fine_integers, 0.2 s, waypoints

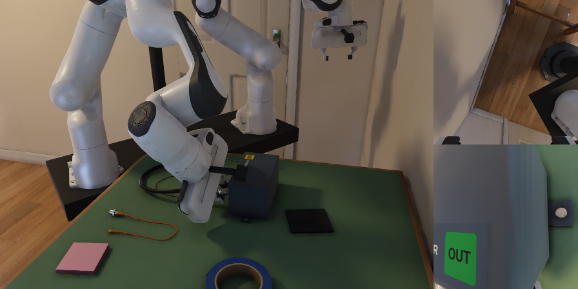R 597 -188 44, -2 60 -80, 55 -66 -51, 27. L 301 536 205, 14 -8 -99, -49 -87 0, 80. Camera 1194 -554 495, -77 47 -43, 53 84 -4
59728,-18807,4377,-24063,-7317,-2157,2732,30072,53623,20542,29900,-7835,2400,8000

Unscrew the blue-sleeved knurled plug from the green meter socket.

59740,-18835,4453,-23748,-7128,-1985,33,30057,53621,20552,29902,-7832,2380,8000
